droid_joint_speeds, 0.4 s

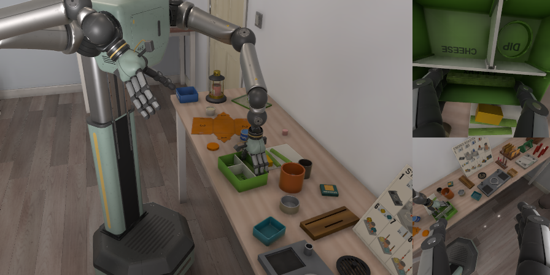R joints 52 108 -25 136 -60 11 -146, 462 -377 495, 65 20 -73, 24 -97 -5, 126, tips 0 -75 145, 23 74 147, 0 74 147, -23 74 147. L joints 79 9 -119 65 -57 3 114, 568 79 28, 0 0 -100, -82 57 0, 121, tips 0 70 144, 23 -65 147, 0 -69 146, -23 -65 147. Torso joints 856. Base. Camera 1017 -1110 903, -42 75 -51, 87 50 1

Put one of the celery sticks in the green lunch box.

[0.00, 0.00, 0.00, 0.00, 0.00, 0.00, 0.00, 0.00, 0.000, 0.000, 0.000, 0.000, 0.000, 0.000, 0.000, 0.000, 0.000, 0.000, 0.000, 0.000, -0.03, -0.02, -0.01, -0.05, 0.02, 0.00, -0.02, 0.15, 0.000, 0.003, 0.001, 0.000, 0.000, 0.000, 0.000, 0.000, 0.000, 0.000, 0.000, 0.000, 0.000, 0.000, 0.000, 0.000]
